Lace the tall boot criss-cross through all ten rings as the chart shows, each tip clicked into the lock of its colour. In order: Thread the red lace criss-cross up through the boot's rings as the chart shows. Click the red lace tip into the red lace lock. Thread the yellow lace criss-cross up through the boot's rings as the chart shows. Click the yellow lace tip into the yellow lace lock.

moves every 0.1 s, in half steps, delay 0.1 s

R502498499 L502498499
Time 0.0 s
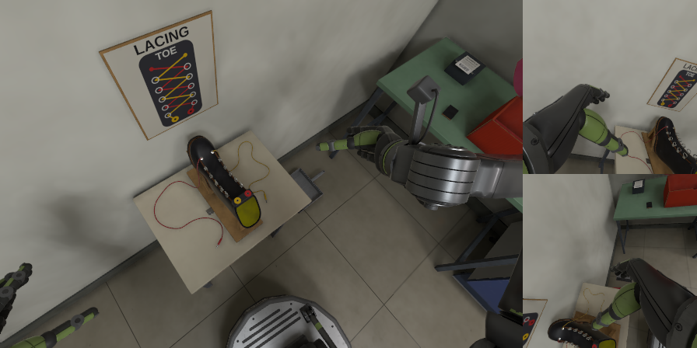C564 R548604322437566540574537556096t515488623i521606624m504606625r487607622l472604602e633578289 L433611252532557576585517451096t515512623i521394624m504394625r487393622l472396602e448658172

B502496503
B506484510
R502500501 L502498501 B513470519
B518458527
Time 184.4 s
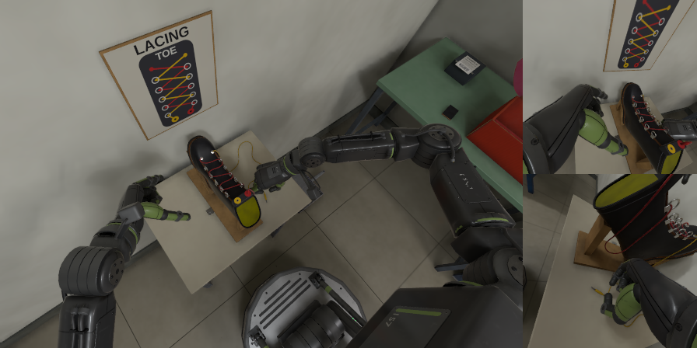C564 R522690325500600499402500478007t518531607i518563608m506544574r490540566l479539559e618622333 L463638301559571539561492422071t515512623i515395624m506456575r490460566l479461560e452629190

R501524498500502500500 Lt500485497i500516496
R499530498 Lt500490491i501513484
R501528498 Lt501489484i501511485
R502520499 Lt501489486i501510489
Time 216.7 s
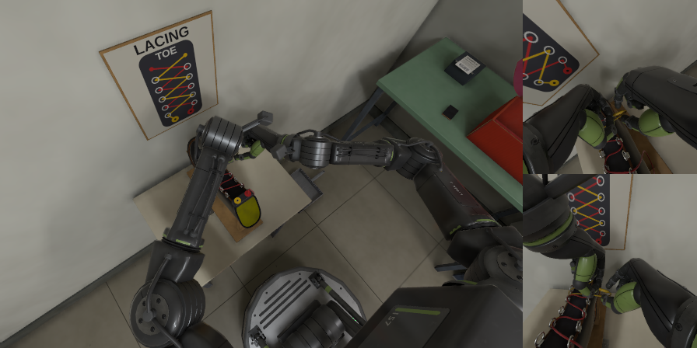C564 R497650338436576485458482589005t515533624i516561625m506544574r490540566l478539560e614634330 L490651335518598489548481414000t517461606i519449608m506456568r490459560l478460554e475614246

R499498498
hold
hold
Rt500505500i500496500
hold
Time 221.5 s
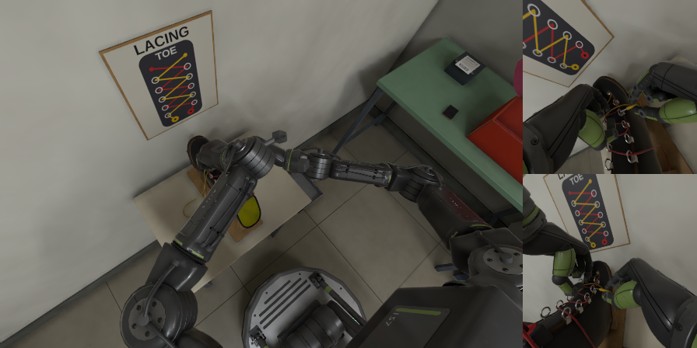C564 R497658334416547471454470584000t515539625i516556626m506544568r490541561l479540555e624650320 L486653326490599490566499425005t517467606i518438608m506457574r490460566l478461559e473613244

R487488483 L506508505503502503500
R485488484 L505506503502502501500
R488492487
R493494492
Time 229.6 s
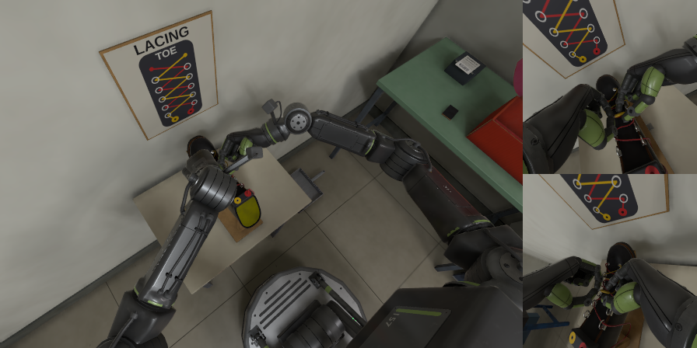C564 R491651325456541420426534558004t515532624i516559625m507544574r490541566l479539560e604633329 L485651321519598511561497421000t518464606i520450608m506456567r490459560l478460554e461622227

Ri498509501
Ri498509501
Ri498509501
R498508499i498510502
R497512497i498511502
hold
R497512497499498498500
Ri498511501
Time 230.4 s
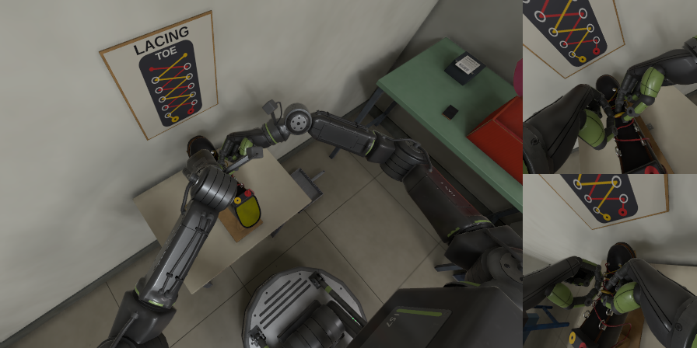C564 R491651325455541421426534559005t515532624i516560625m507544574r490541566l479539560e604634329 L485651321519598511561497421000t518464606i520450608m506456567r490459560l478460554e461622227

Ri498512501
hold
Ri498514502
hold
Ri497515502 L498500499
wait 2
Ri497515502
hold
Rt500505500i499504502
Ri500497500
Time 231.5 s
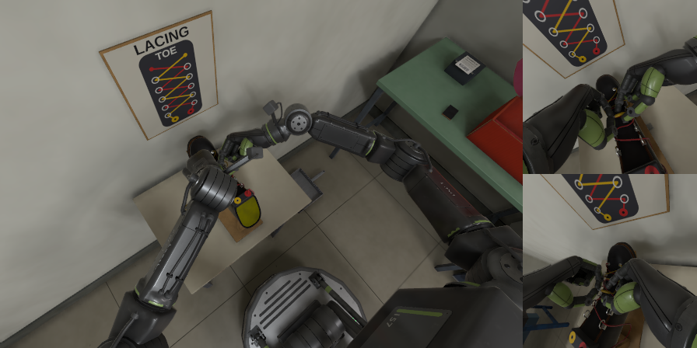C564 R491651325455541421426533559005t515532624i515561626m507544575r490541566l479539560e604634329 L485651321519598511561497421000t518464606i520450608m506456567r490459560l478460554e461622227

Ri501494500
Rt501505500i501494500
Rt500504500i500496500
Rt500502499i500499499m500500499l500500499 L501496498
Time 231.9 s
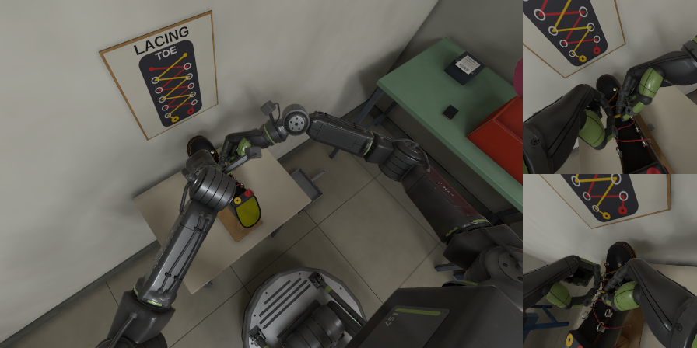C564 R490652325456541420426534558000t515537625i516555626m507544574r490541566l479539560e604634329 L485651321519598511561497421000t518464606i520450608m506456567r490459560l478460554e461622227

Rt500503499i500496499m500500498r500500499
Rr500500498l500501498
R501498498m500500498
hold
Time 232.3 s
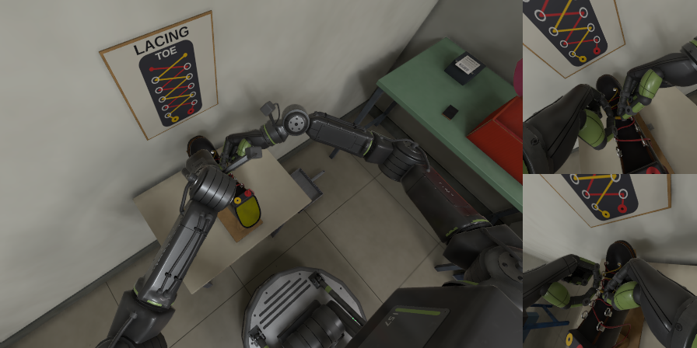C564 R490653325456541420426535558000t515539624i516552626m507544573r490541564l479539558e604634329 L485651321519598511561497421000t518464606i520450608m506456567r490459560l478460554e461622227

Rl500500499
hold
Rt500499500i500501500l500499500
Rt500495500i499506500m500500502r500500501l500500501
Rt500492501i498512501r500500502l500500502
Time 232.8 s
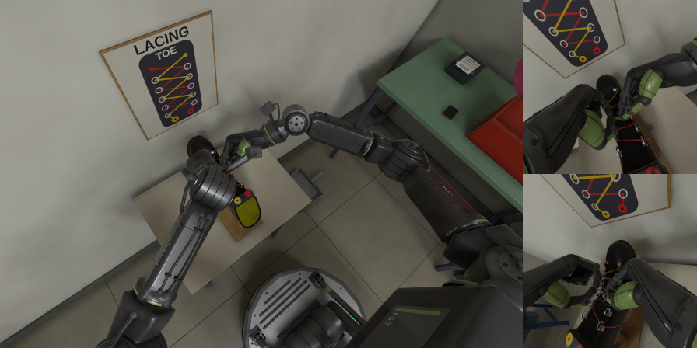C564 R490653325456541420426535558000t515540624i517551625m507544572r490540564l479539558e604634329 L485651321519598511561497421000t518464606i520450608m506456567r490459560l478460554e461622227

Ri499510500
Ri499511500
Ri499511501
Ri498513502
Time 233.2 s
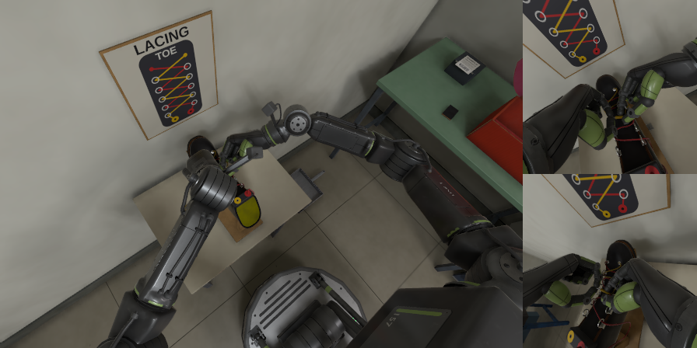C564 R491652324456541420426534558001t515533625i517553623m507544574r490540566l479539559e604634329 L485651321519598511561497421000t518464606i520450608m506456567r490459560l478460554e461622227

Ri498515503
Ri497516503
Ri497518503
Ri497518503
Ri497519503
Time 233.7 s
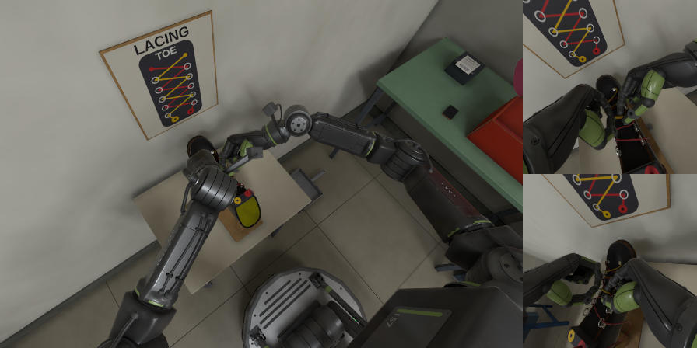C564 R491652324456541420426534558002t515532625i516555624m507544574r490540566l479539559e604634329 L485651321519598511561497421000t518464606i520450608m506456567r490459560l478460554e461622227

Ri497519503
Ri497520503
hold
Ri497519502
Ri498519502 L496500501
hold
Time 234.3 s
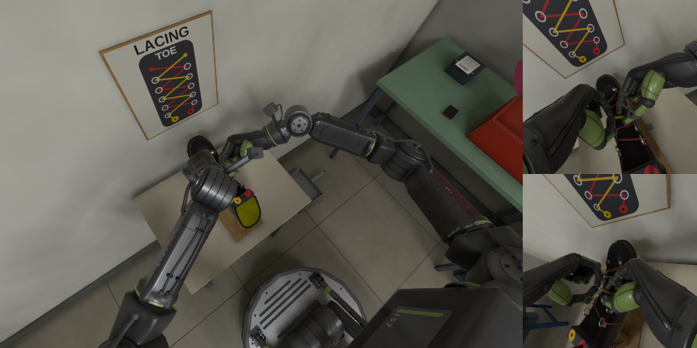C564 R491652324456541420426534559004t515532625i516560625m507544574r490540566l479539559e604634329 L485651321519598511561497421000t518464606i520450608m506456567r490459560l478460554e461622227

hold
Ri498519501
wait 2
Rt500507499i500501501
Rt500507500i500498501
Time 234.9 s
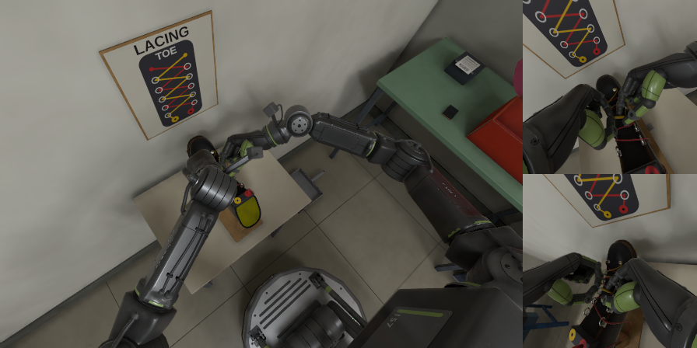C564 R492652324455541421426534559005t515532625i516560625m507544574r490540566l479539559e605634329 L485651321519598511561497421000t518464606i520450608m506456567r490459560l478460554e461622227

Ri500497501
Rt500504500i500496500
Rt500505500i501496500
Rt500503499i500498500 L501498498
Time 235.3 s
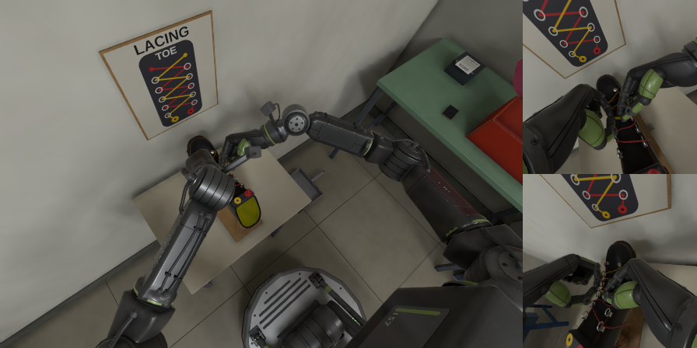C564 R490652325456541420426534558000t515539625i516553625m507544574r490540566l479539559e604634329 L484651322519598511561497421000t518464606i520450608m506456567r490459560l478460554e461622227

Rt500503499i500498499m500500499r500500499l500500499
Rt500503499i500498499m500500498r500500498
Rl500500498
hold
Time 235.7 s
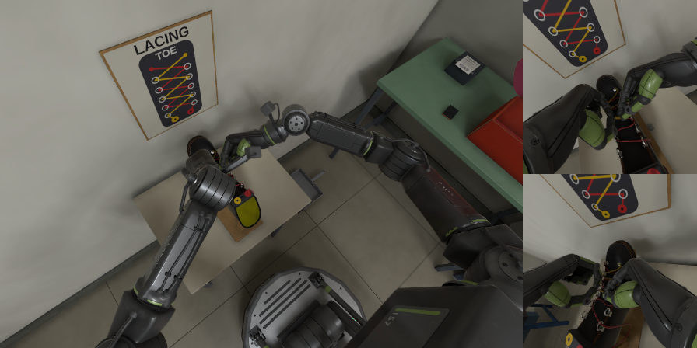C564 R490653325456541420426535558000t515542624i517552625m507544572r490540564l478539558e604634329 L484651322519598511561497421000t518464606i520450608m506456567r490459560l478460554e461622227

hold
Rt500501500i500499500
Rt500497500i500503500m500499501r500500501l501500501
Rt500492500i499507500m499500502r500500502l500500502
Rt500491500i499509500l500500502
Ri499511501
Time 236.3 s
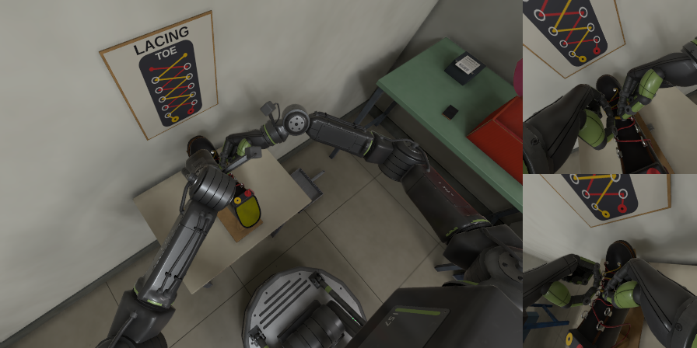C564 R491652325456541420426535558000t515539624i517552625m506543573r491540565l479539558e604634329 L485651321519598511561497421000t518464606i520450608m506456567r490459560l478460554e461622227

Ri498512501m500500501
Ri498513502
Ri498514503
Ri498516503
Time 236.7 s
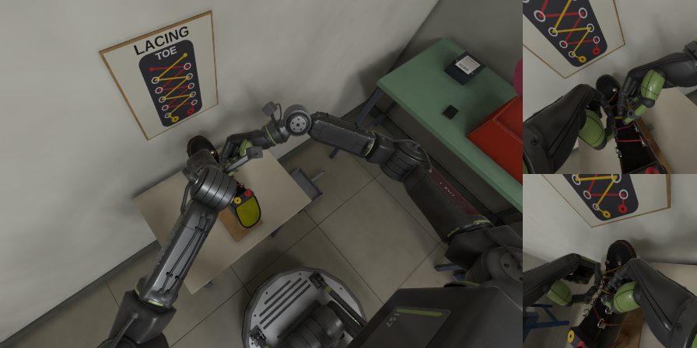C564 R491652324456541420426534558001t515533625i517554623m506544574r491540566l478539559e604634329 L485651321519598511561497421000t518464606i520450608m506456567r490459560l478460554e461622227

R495504504501500498500i498517503
R495504504504500493500i498517503
R495504504507502489500i497519503
R494504502512502484500i497519503
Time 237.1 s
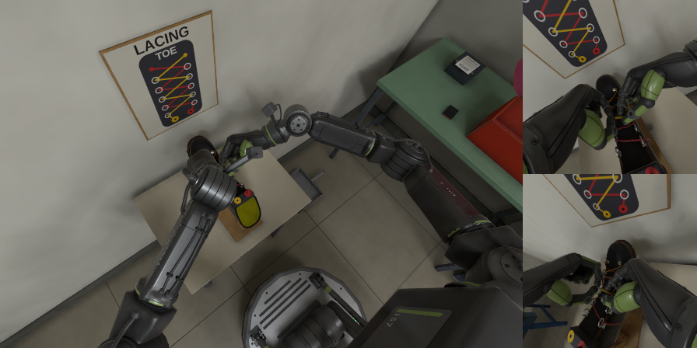C564 R491652324456543421427535559002t515533625i516556624m506544575r491540566l478539559e604633329 L485651321519598511561497421000t518464606i520450608m506456567r490459560l478460554e461622227

R492504502518502476500i497519502
R492506502520504471500i497519502
R493506504522504470500i497519502
R493506504520504471500i497520502
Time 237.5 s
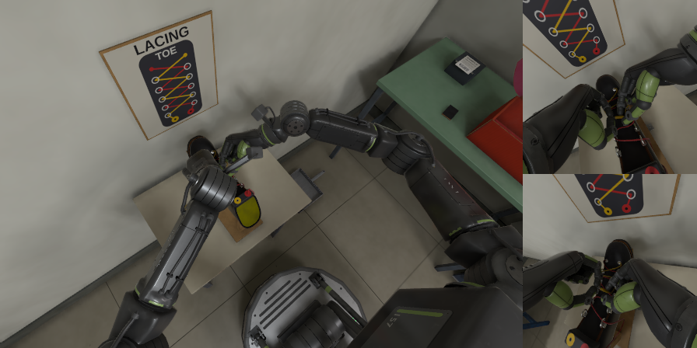C564 R491652324462559429434537566003t515533625i516558625m506544575r491540566l478539559e601626331 L485651321519598511561497421000t518464606i520450608m506456567r490459560l478460554e461622227

R493508506518502476500
R494508508511502482500i497519502
R494508508507502488500
Ri497520502
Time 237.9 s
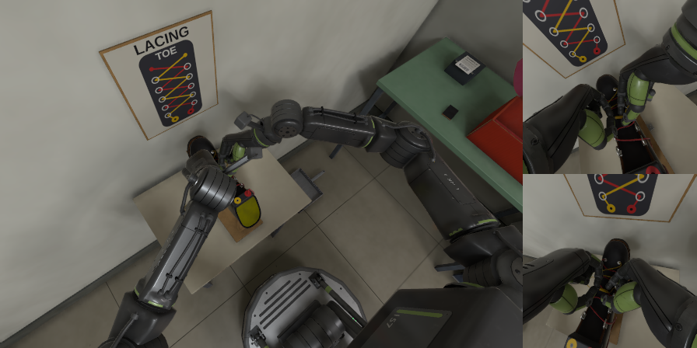C564 R491653323470573438442537572004t515533625i516559625m506544575r491540566l478539559e596619331 L485651321519598511561497421000t518464606i520450608m506456567r490459560l478460554e461622227

hold
R498510509i497521502
L498500501
hold
R498512509496500499500
R498512509493500504500i497522502
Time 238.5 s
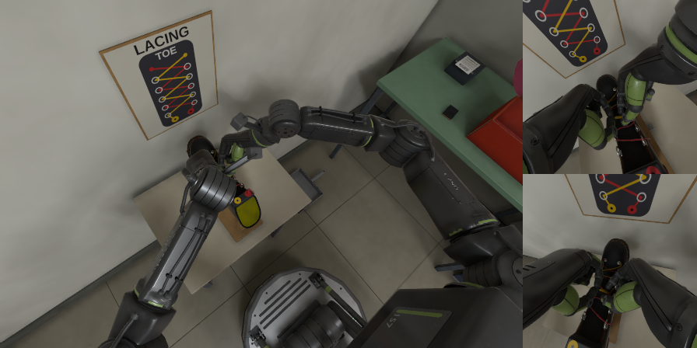C564 R491653324472574439443537573004t515533625i516560625m506544575r491540566l478539559e595619331 L485651321519598511561497421000t518464606i520450608m506456567r490459560l478460554e461622227

R500514508487502512500
R500516508481502520500i497522501e529532500
R502518508476504524500e535540498 Le498494499
R502520508473504527500e533550492
